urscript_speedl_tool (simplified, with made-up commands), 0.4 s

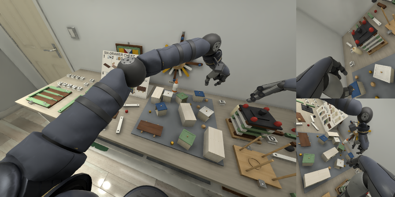R 357 217 184, 0 100 0, -28 0 96, 96, tips 15 -12 123, 21 106 124, 4 106 125, -13 107 122, -28 104 102. L 335 287 441, 1 97 26, -100 0 6, 18, tips 15 -24 124, 15 -71 126, 7 -44 74, -9 -40 66, -21 -39 59. Base. Head 19 42. Camera 497, 0 66 75, 100 0 0

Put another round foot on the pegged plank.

right: speedl(in_tool([0.000, 0.000, 0.000, 0.00, 0.00, 0.00]), a=5)
right: rq_move(0)
right: set_thumb([0.000, 0.000, 0.000])
right: set_index([0.000, 0.000, 0.000])
right: set_middle([0.000, 0.000, 0.000])
right: set_ring([0.000, 0.000, 0.000])
right: set_little([0.000, 0.000, 0.000])
left: speedl(in_tool([0.062, 0.001, 0.232, 0.00, 0.00, 0.00]), a=5)
left: rq_move(206)
left: set_thumb([0.000, 0.000, 0.000])
left: set_index([0.000, 0.000, 0.000])
left: set_middle([0.000, 0.000, 0.000])
left: set_ring([0.000, 0.000, 0.000])
left: set_little([0.000, 0.000, 0.000])
set_base([0.000, 0.000, 0.000])
set_head([0.00, 0.00])
